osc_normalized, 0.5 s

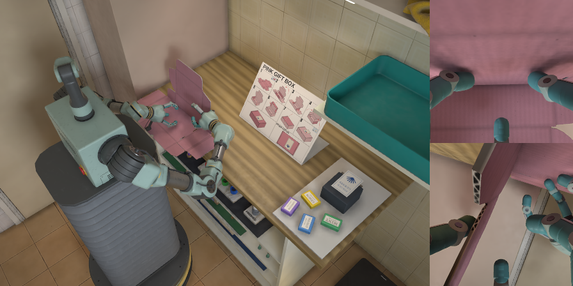R 531 85 907, 9 97 -21, -97 13 21, 58, tips 0 -36 146, 33 19 146, -33 19 146. L 465 215 831, 77 2 -63, -32 87 -37, 63, tips 0 39 146, 34 -21 147, -35 -20 147. Base. Camera -184 -1024 2191, 38 53 -76, 77 -63 -5

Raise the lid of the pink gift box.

[-0.317, -0.009, -0.047, -0.012, -0.230, 0.058, 0.19, 0.000, -0.006, 0.006, 0.000, 0.000, 0.000, 0.000, 0.000, 0.000, -0.004, -0.003, 0.001, -0.004, -0.025, -0.001, -0.01, 0.000, 0.006, -0.004, 0.007, 0.000, 0.000, 0.000, 0.000, 0.000, 0.000, 0.000, 0.000]
